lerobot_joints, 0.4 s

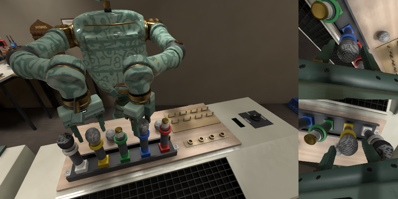R joints 90 17 -83 66 121 -114 63, 566 -111 186, 0 0 -100, 39 -92 1, 63. L joints 83 7 -74 58 114 -119 -45, 567 59 169, -1 0 -100, -73 69 1, 63. Torso joints 408. Base. Camera 902 18 523, -80 17 -58, 23 97 -4
{"right_j1.pos": 89.6, "right_j2.pos": 17.1, "right_j3.pos": -83.2, "right_j4.pos": 65.9, "right_j5.pos": 121.2, "right_j6.pos": -114.2, "right_j7.pos": 62.9, "right_grip.pos": 57, "left_j1.pos": 83.5, "left_j2.pos": 7.4, "left_j3.pos": -73.9, "left_j4.pos": 57.9, "left_j5.pos": 114.1, "left_j6.pos": -119.5, "left_j7.pos": -44.5, "left_grip.pos": 57, "t1.pos": 408.1, "forward.pos": 0.0, "left.pos": 0.0, "turn_left.pos": 0.0}

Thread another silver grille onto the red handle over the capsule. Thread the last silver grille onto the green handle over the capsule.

{"right_j1.pos": 92.0, "right_j2.pos": 21.3, "right_j3.pos": -82.5, "right_j4.pos": 77.3, "right_j5.pos": 126.3, "right_j6.pos": -118.3, "right_j7.pos": 60.6, "right_grip.pos": 57, "left_j1.pos": 89.5, "left_j2.pos": 8.5, "left_j3.pos": -74.9, "left_j4.pos": 59.6, "left_j5.pos": 122.8, "left_j6.pos": -124.9, "left_j7.pos": -32.7, "left_grip.pos": 57, "t1.pos": 408.1, "forward.pos": 0.0, "left.pos": 0.0, "turn_left.pos": 0.0}
